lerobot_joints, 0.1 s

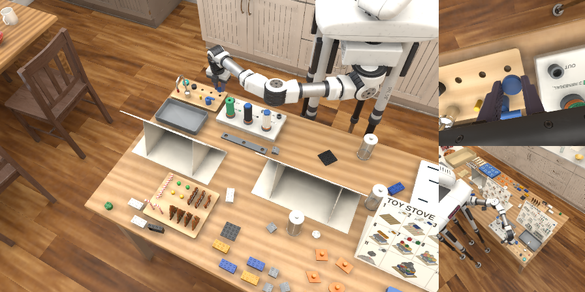R joints 69 95 96 67 83 86 64, 100 -624 924, 0 0 -100, 34 94 0, 28. Torso joints 661. Base. Camera 1329 -351 2249, -55 -14 -82, -14 99 -8
{"j1.pos": 69.2, "j2.pos": 94.8, "j3.pos": 96.2, "j4.pos": 67.4, "j5.pos": 83.4, "j6.pos": 86.0, "j7.pos": 63.8, "grip.pos": 25, "t1.pos": 661.1, "forward.pos": 0.0, "left.pos": 0.0, "turn_left.pos": 0.0}

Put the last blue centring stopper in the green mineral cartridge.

{"j1.pos": 64.4, "j2.pos": 98.6, "j3.pos": 93.6, "j4.pos": 72.5, "j5.pos": 80.8, "j6.pos": 89.1, "j7.pos": 63.4, "grip.pos": 1, "t1.pos": 661.0, "forward.pos": 0.0, "left.pos": 0.0, "turn_left.pos": 0.0}
